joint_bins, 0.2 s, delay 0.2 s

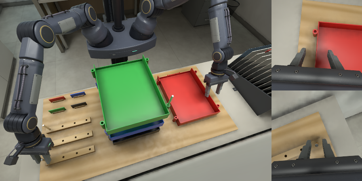R joints 22 62 -7 44 -11 41 -4, 698 -487 80, 40 -12 -91, -29 -96 0, 30. L joints 22 44 0 84 -18 22 -12, 600 392 82, 42 0 -91, 0 -100 0, 60. Torso joints 587. Base. Camera 861 -148 749, -50 17 -85, 28 96 3

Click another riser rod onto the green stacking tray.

128 128 128 128 128 128 128 1 128 128 128 128 128 128 128 140 128 128 128 128
